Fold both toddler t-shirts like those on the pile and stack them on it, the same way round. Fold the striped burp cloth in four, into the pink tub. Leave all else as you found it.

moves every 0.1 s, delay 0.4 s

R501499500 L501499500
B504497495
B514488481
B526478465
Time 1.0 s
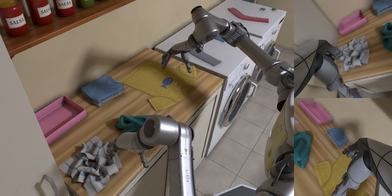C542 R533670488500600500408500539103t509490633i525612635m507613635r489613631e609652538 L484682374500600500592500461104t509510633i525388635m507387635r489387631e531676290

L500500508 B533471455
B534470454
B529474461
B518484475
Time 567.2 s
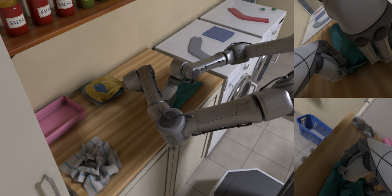C542 R524724472500600500437500422000t518548631i526561635m506559634r489556632e617675529 L502723488500600500437500422000t519449631i527438636m506439635r489444631e523664393

R505487505498500501500t503527485 L506487504499500501500t503472484
R506486506t503527485 L506486506498500501500t503472484
R507486506499500501500t503527485 L506485507498500501500t503472484
R507485507498500501500t503527485 L507485507499500501500t503472484
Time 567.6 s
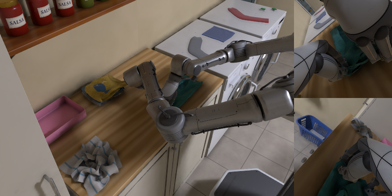C542 R524719473500600499437499422000t518548631i526561635m506559634r489556632e618674531 L503719489500600500437500422000t519449631i527437636m505440635r489445631e522662393

R508485507498500501500t503527485 L508485507499500501500t503472484
R506489505t503527485 L506489505499500501500t503472484
Rt503527485 Lt503472484
Rt503527485 L502499500t503472484
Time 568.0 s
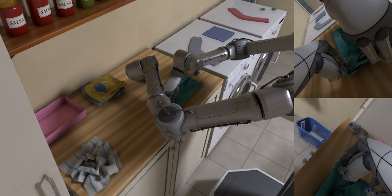C542 R526714475498600497437497422000t518548631i526561635m506559634r489556632e620673535 L505713492498600497437497422000t519449631i526437636m505440635r489445631e521659395

R501499500t503527485 L501499500t503472484
Rt503527485 Lt503472484
Rt503527485 Lt503472484
R503497502500500501500t503527485 L503496502t503472484
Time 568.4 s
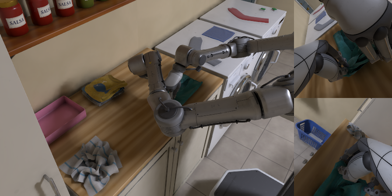C542 R528709477497600495437495422000t518548631i526561635m506559634r489556632e622672538 L507709494497600496437495422000t519449631i526437636m505440635r489445631e520658396

R507492506t503527485 L507491506499500501500t503472484
R510487510499500501500t503527485 L510487510t503472484
R511486512498500501500t503527485 L511486512499500502500t503472484
R511487511498500501500t503527485 L511486512498500502500t503472484e499491513
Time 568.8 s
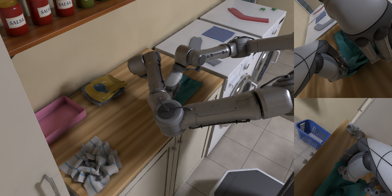C542 R528709477497600495437495422000t518548631i526561635m506559634r489556632e622672538 L507709494497600496437495422000t519449631i526437636m505440635r489445631e520658396

R511488511498500501500t503527485 L511487511t503472484e499492514
R511488511t503527485 L511488511499500501500t503472484e500495514
R511490512499500501500t503527485 L511490511499500501500t503472484e500495515
R511490512498500502500t503527485 L512490512499500501500t503472484
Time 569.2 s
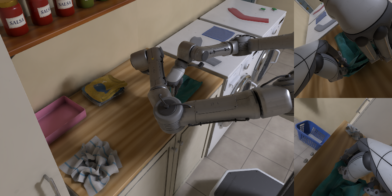C542 R531705481496600494437493422000t518548631i526561635m506559634r489556632e625671542 L510705497496600495438493422000t519449631i526437636m505440635r489445631e520656399

R512492513t503527485 L512492513499500501500t503472484
R513493513499499501500t503527485 L512493513498500502500t503472484
R512494513498499501500t503527485 L512494513498500502500t503472484
R512495513498500501500t503527485 L513494513498500502500t503472484
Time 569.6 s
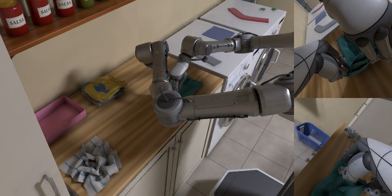C542 R535701486494600492437490423000t518548631i526561635m506559634r489556632e629671547 L514700502494600493438491422000t519449631i526437636m505440635r489445631e520652404

R512496513498500501500t503527485 L513494513t503472484
R513496514498500501500t503527485r500499500 L513496513499500501500t503472484
R513496514498500501500t503527485 L513496514498500502500t503472484
R513497514498500501500t503527485 L512496514498500502500t503472484
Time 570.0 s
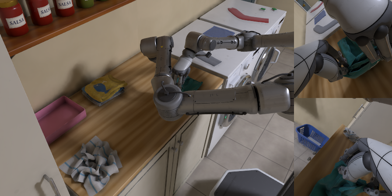C542 R539698491492599489438487422000t518548631i526561635m506559634r489556632e635671551 L518698508492599490438487423000t519449631i526437636m505440635r489445631e520651410

R513497513498500502500t503527485 L513497514498500502500t503472484
R512499514t503527485 L512499513t503472484
R512500513498500501500t503527485 L513500513499500502500t503472484
R512501513498500501500t503527485 L512501512498500502500t503472484
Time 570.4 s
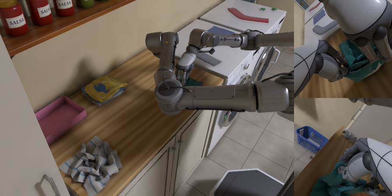C542 R544696497490599487438483423000t518548631i526561635m506559634r489556632e642672556 L523696514490599487438484423000t519449631i526437636m505440635r489445631e521650416

R512503513498500502500t503527485 L512502513498500502500t503472484
R512505513498500502500t503527485 L512504513498500502500t503472484
R512506512498500502500t503527485m500490496 L513506513498500502500t503472484
R512506512498500502500t503527485 L512507513498500502500t503472484
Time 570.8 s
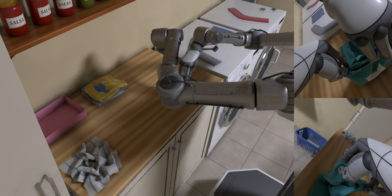C542 R549696503488598484439480424000t518548631i526561635m506560634r489555632e649673559 L528696520488598485439481423000t519449631i526437636m505440635r489445631e523649423

R512508512498500501500t503527486 L511507512498500502500t503472484
R511508512498500501500t503528485 L511507511498500502500t503472484
R510507511498500502500t503528485i495478490 L510507510499500502500t503472484
R509507510498500502500t503528485 L510507510499500502500t503472484
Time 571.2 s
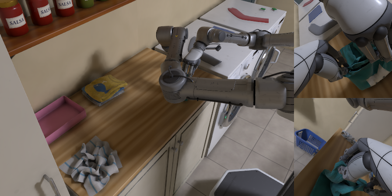C542 R553698509485597481439476424000t518548631i526561635m507559634r489555632e656675561 L532698526485597481439476424000t519449631i526437636m505440635r489445631e526649431

R509508509498500501500t503528485r500499500 L510507509498500502500t503472484
R509508509498500501500t503528485i493479491m499489495 L509507508t503472484
R508508508498500501500t503529485 L508508508499500501500t503472484
R508508508499500501500t503529485i494478490 L508509508498500502500t503472484
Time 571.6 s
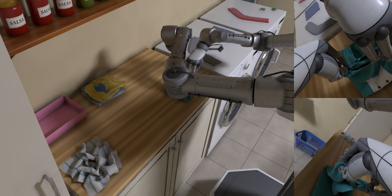C542 R558702514482596478440472425000t518548631i527561635m507560634r489555632e664678562 L536701531483596478440472425000t519449631i526437636m505440635r489445631e529650437

R508509508499500501500t503529484i500475489 L508509508t503472484
R507509507498500502500t503530484m499488495r500499500e509503500 L508508507499500502500t503472484
R506510506498500502500t503530483r500498500 L507509506499501502500t503472484
R507510506499500501500t503530483 L506510506498501502500t503472484
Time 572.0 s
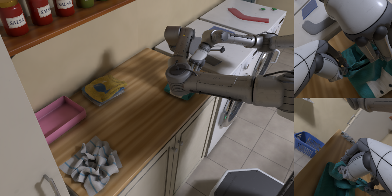C542 R561705519480595475441468426000t518548631i520562636m507559635r489555632e669680563 L540705535481595476441469426000t519449631i526437636m505440635r489445631e533651443

R506510506499500501500t503530483 L506511505t503472484
R505509505498500501500t503530483 L505508504499500501500t503472484
Rt504530483 L503504501t503472484
R501500499t504530483 Lt503472484
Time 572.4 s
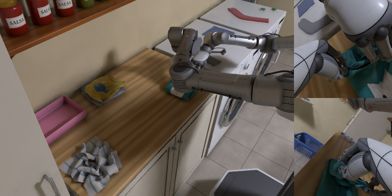C542 R564710522478594472441465427000t518548632i528560636m507559635r489554632e674681563 L543709539478594473441465427000t519449631i526437636m505440635r489445631e536652448

Rt504530483 Lt503472484
Rt504530483 Lt503472484
Rt504530483 Lt503472484
Rt504530483 Lt503472484
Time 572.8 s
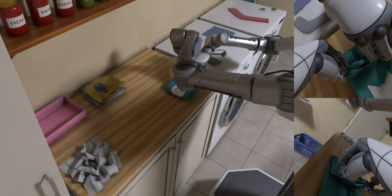C542 R566713525477593470442462428000t518548632i528560636m507559635r489553632e677683562 L545713541477593471442463428000t519449631i526437636m505440635r489445631e539653452

R499499498t504530483 L500499498t503472484
Rt504530483 L499499498t503472484
R499499497t504530483 Lt503472484
R500499498t504530483 L500499498t503472484
Rt504530483 Lt503472484
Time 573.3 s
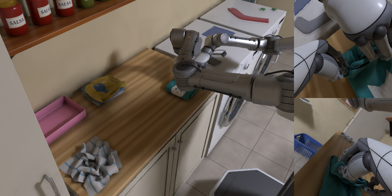C542 R566713524477593470442462428000t518548632i528560636m507559635r489553632e677683562 L545713541477593471442463428000t519449631i526437636m505440635r489445631e539653452

Rt504530483 Lt503472484
R502501500500500501500t504530483 L502500500t503472484
R504502503t504530483 L503502503499499501500t503472484
R505503504499500501500t504530483 L504503505t503472484
R505504504t504530483 L505502505499500501500t503472484
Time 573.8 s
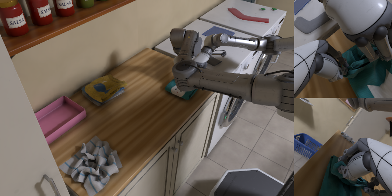C542 R566713524477593470442462428000t518548632i528560636m507559635r489553632e676683562 L545713541477593471442463428000t519449631i526437636m505440635r489445631e539653452

R505504503499500501500t504530483 L504502504499500501500t503472484
R504503503499500501500t504530483 L504502503499500501500t503472484
R504503503t504530483 L504502503499500501500t503472484
R504503503499500500500t504530483 L503502503t503472484
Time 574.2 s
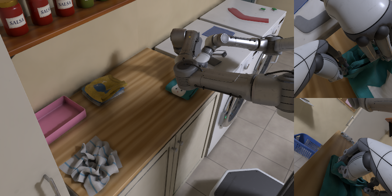C542 R567714525476592470442461428000t518548632i528560636m507559635r489553632e678684562 L545714542476592470442462428000t519449631i526437636m505440635r489445631e541653454

R504504502499500501500t504530483 L503502502499501501500t503472484
R503504502499500501500t504530483 L503503502t503472484
R503503502t504530483 L503503502500500501500t503472484
R503502502t504530483 L503503501t503472484
